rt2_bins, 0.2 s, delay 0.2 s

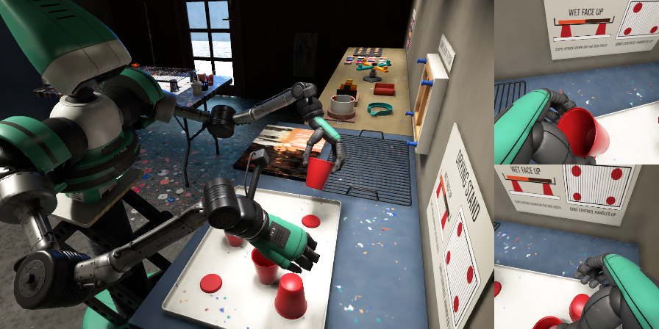R 635 -162 1008, -11 57 -81, 97 -11 -21, 68, tips 15 5 125, 21 88 125, 4 88 126, -12 88 122, -27 87 110. L 663 151 1007, -17 -58 -80, -98 -1 21, 63, tips 15 -8 125, 21 -86 126, 4 -85 125, -12 -80 122, -28 -82 109. Base. Camera 723 -619 1480, -29 80 -52, 95 31 -5

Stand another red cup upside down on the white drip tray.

0 115 139 128 153 137 120 73 128 128 128 128 128 128 128 128 128 128 128 128 128 128 128 111 113 128 104 140 138 129 128 128 128 128 128 128 128 128 128 128 128 128 128 128 128 128 128 128
